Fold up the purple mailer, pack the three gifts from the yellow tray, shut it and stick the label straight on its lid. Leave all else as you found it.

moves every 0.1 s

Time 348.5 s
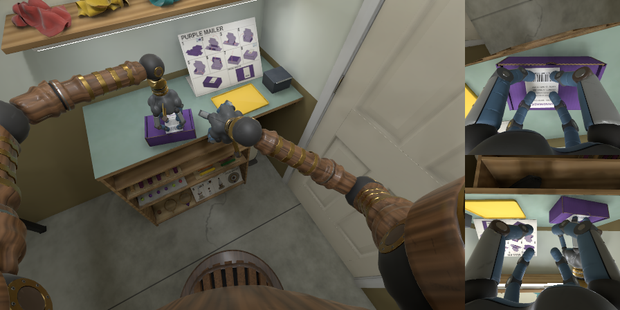C557 R486652390463561570417444505060t500460679i540500679m500540679r460500679e604648311 L435675408500600501447501415049t500535679i534500679m501466678r466500678e373584325 E493557

Lm498498502
Lt500500499
Lr499499502
L500506498m497497502r498499502
L500501498r498498502
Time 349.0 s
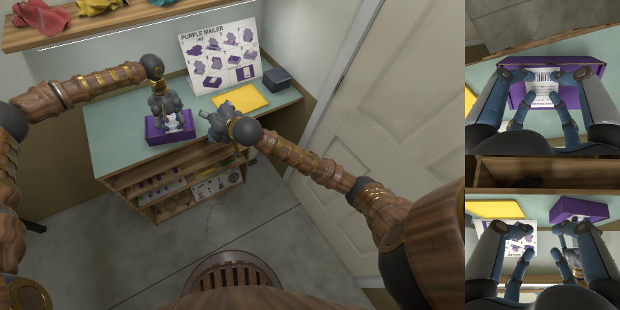C557 R486652390463561570417444505060t500460679i540500679m500540679r460500679e604648311 L435675408500600501447501415049t500535678i534500679m501467678r466501678e373584325 E493557

L500495498m497496502
L500490498t500500501
L499487502m500499500e504493505
L498486509m501501499r500501499e508492508
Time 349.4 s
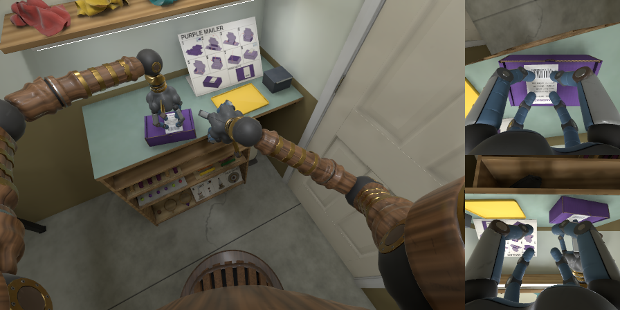C557 R486652389463561570417444505060t500460679i540500679m500540679r460500679e604648310 L435671408500600500447500415052t500535679i534500679m499464680r465499680e373582324 E493557

L497489515e512493511
L496496518m501501499e514499511
L496502518
L497507515
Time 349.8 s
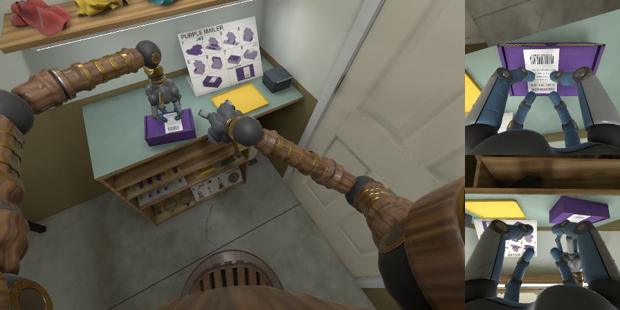C557 R486651389463561570417444505060t500460679i540500679m500540679r460500679e604648310 L433670416501600499447500415050t500535679i534500679m500465679r465500679e377580328 E493557

L498509508
L500509502
L500508499
L500508499
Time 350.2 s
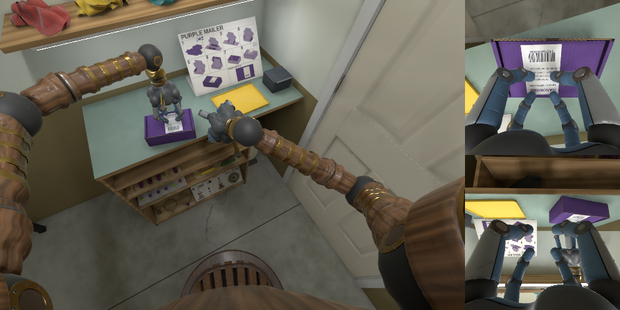C557 R486651389463561570417444505060t500460679i540500679m500540679r460500679e604648310 L432674418501600500447500415050t500535679i534500679m500465679r465500678e380583329 E493557

L500508499
L501510498
L501511498r499499501
L501511498499500500500
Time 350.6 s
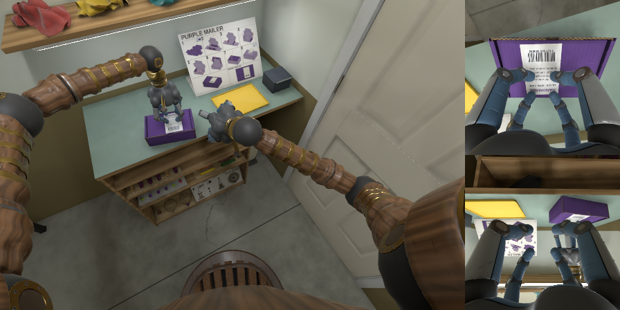C557 R486651390463561570417444505060t500460679i540500679m500540679r460500679e604648311 L432674419500600501447501415049t500535679i534500679m500466678r466501678e380584330 E493557

Lm499499502r499499502
hold
Lr499498502
Lr498498502
Lm499498502r498497502
L500507498
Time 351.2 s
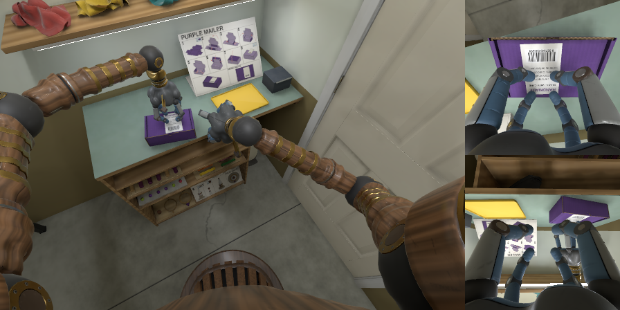C557 R486651390463561570417444505060t500460679i540500679m500540679r460500679e604648311 L432674419499600501447501415049t500535679i534500678m501466678r466501678e380583330 E493557

L500502498
L500496499m498497502r497497502e502497501
L500491499t500499500m498498502r498497502e502494502
L501487496t500493500i495500501m500506500r506500500e500493501
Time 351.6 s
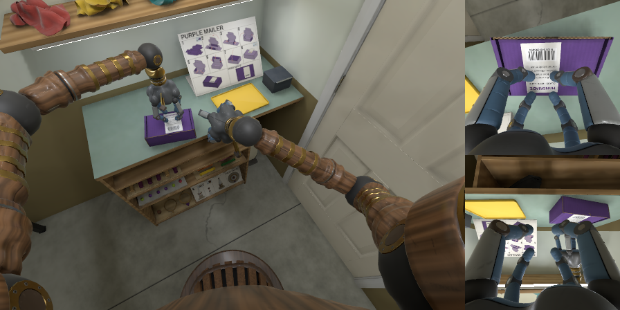C557 R486651389463561570417444505060t500460679i540500679m500540679r460500679e604648310 L432672418500600500447500415050t500534679i534500678m499464680r464498680e380582329 E493557

L503485491500500500500t500489500i489500501m501508499r508501499
L505489487t500494500i490500500m501508499r509502499
L507495485501500501500t500495499m500507499r507501499
R500500499 L508499485t500497499i496500498m500505498r505500498
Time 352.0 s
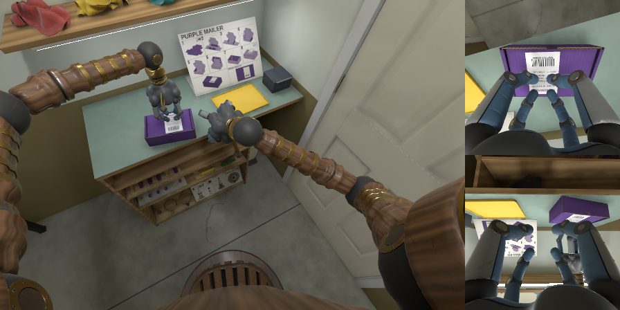C557 R486651389463561570417444505060t500460679i540500679m500540679r460500679e604648310 L435668413499600502447501415031t500525679i525500679m500474679r474500679e376580327 E493557

L507500485501500501500t500492497i491500495m500510495r510500495
L508500485502500502500t500499500i497500499m500503499r503500499
L508499485t500497499i494500498m500506498r506500498e497498498
L507502487501500501500t500503502i505500503m500497503r496500503e499500499
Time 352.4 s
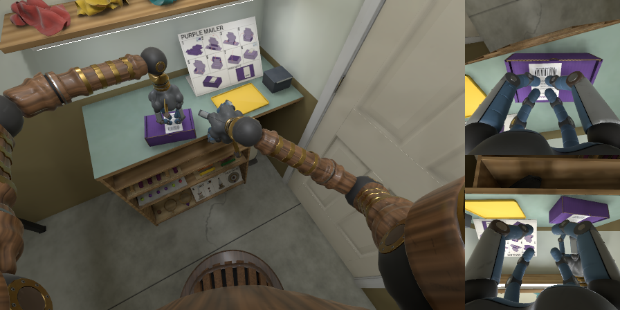C557 R486651389463561570417444505060t500460679i540500679m500540679r460500679e604648310 L437669407497600504447502415021t500521678i519500676m500480676r481500676e374579325 E493557

L505508490e501504500
L503511494t500503501i505500502r496500502
L501509497
L500508499
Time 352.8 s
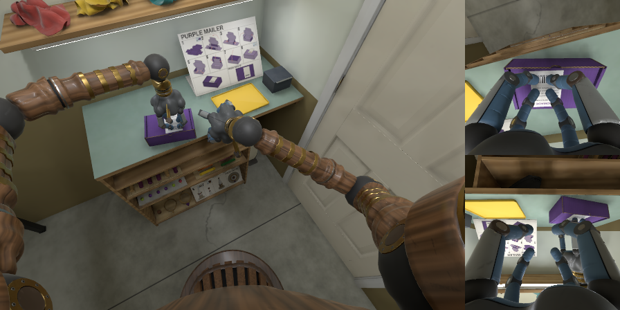C557 R486651389463561570417444505060t500460679i540500679m500540679r460500679e604648310 L438673405497600504447502415027t500524679i524500679m500477679r477500679e373581325 E493557

L500509499
L501509498
L500509498
L500510498m501499500
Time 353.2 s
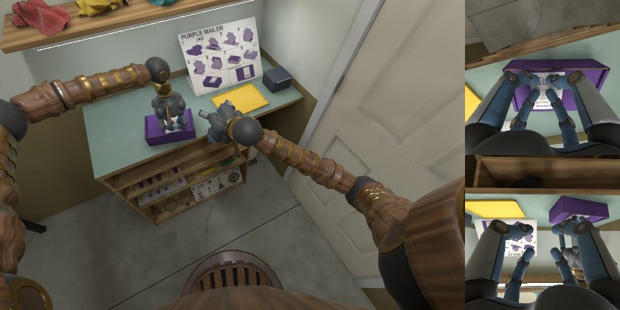C557 R486651390463561570417444505060t500460679i540500679m500540679r460500679e604648311 L438675406497600505447502415026t500523678i523500678m499477678r477500679e373583325 E493557

hold
Lt500501501i502500501m502498501
R500500500 Li502500502
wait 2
L500503498t500502502m502498502
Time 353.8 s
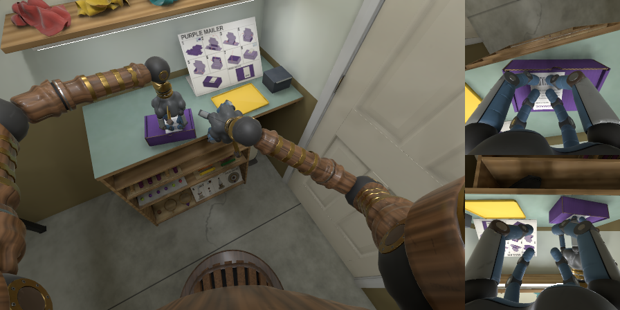C557 R486651390463561570417444505060t500460679i540500679m500540679r460500679e604648311 L438675406497600504447502415026t500523678i522500678m499477678r477500679e374583326 E493557

L500497498i503500503
L500490498m503498502
L500483497t500504501i505500502m501496501r498500501e498490500
L496471496501500499500t500508499i508500499m499493499r492500500e493485497
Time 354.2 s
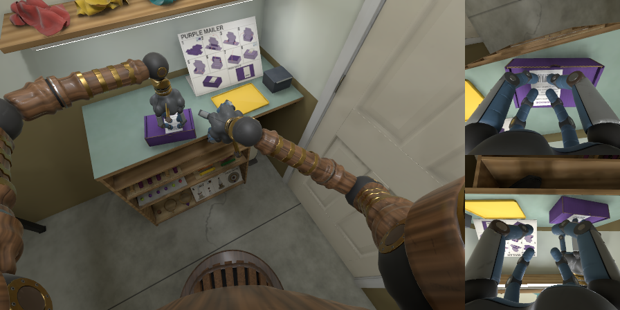C557 R486651389463561570417444505060t500460679i540500679m500540679r460500679e604648310 L438670404497600504447502415033t500526680i526500681m501474680r476500679e373581324 E493557

L489463494501500497500t500512499i512500498m499488499r487500500e486482492
L474469489501500494500t500512499i512500499m499487499r486500500
L462481484500500492500
L455488483500500490500
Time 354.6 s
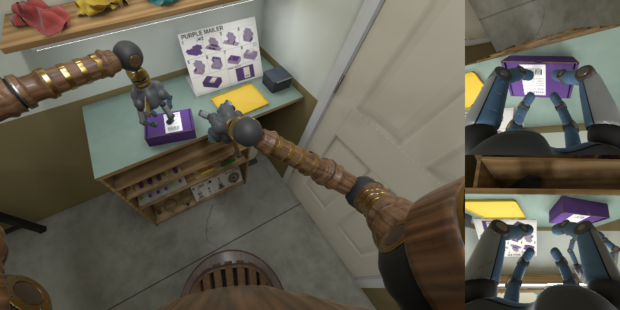C557 R486651389463561570417444505060t500460679i540500679m500540679r460500679e604648310 L426658400506600506448508415058t500539679i539500679m500461679r462500679e361576315 E493557

L455490483501500489500i502500500e467508460
L456491482501500489500e470508459
L457490482501501490500e474510459
L457490482501501490500e479512462
